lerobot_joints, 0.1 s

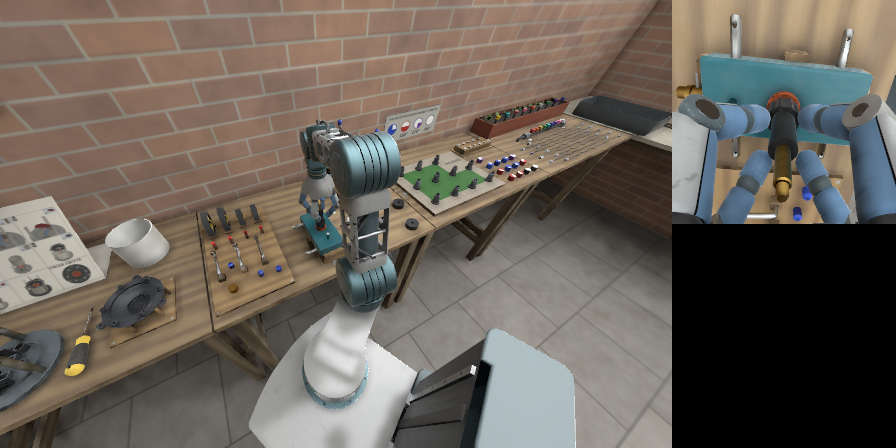R joints 79 -47 5 109 0 65 -147, 376 -344 1005, 0 0 -100, -42 91 0, 38, tips 0 -29 157, 29 0 158, 0 28 157, -28 0 157. Torso joints 585. Base. Head -54 46. Camera -13 98 1557, 40 -56 -72, -81 -59 0
{"j1.pos": 79.0, "j2.pos": -46.7, "j3.pos": 5.4, "j4.pos": 109.3, "j5.pos": 0.1, "j6.pos": 65.0, "j7.pos": -147.1, "grip.pos": 24, "thumb_x.pos": 0.0, "thumb_y.pos": -29.1, "thumb_z.pos": 157.5, "index_x.pos": 29.3, "index_y.pos": 0.0, "index_z.pos": 157.8, "middle_x.pos": 0.0, "middle_y.pos": 28.2, "middle_z.pos": 156.9, "ring_x.pos": -28.3, "ring_y.pos": 0.0, "ring_z.pos": 157.0, "t1.pos": 584.7, "forward.pos": 0.0, "left.pos": 0.0, "turn_left.pos": 0.0, "pan.pos": -54.2, "tilt.pos": 46.4}

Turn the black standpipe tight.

{"j1.pos": 79.0, "j2.pos": -46.7, "j3.pos": 5.4, "j4.pos": 109.4, "j5.pos": 0.2, "j6.pos": 64.9, "j7.pos": -147.7, "grip.pos": 24, "thumb_x.pos": 0.0, "thumb_y.pos": -29.1, "thumb_z.pos": 156.8, "index_x.pos": 28.3, "index_y.pos": 0.0, "index_z.pos": 157.8, "middle_x.pos": 0.0, "middle_y.pos": 27.8, "middle_z.pos": 156.6, "ring_x.pos": -27.8, "ring_y.pos": 0.0, "ring_z.pos": 156.6, "t1.pos": 584.7, "forward.pos": -0.1, "left.pos": 0.0, "turn_left.pos": 0.0, "pan.pos": -54.2, "tilt.pos": 46.4}
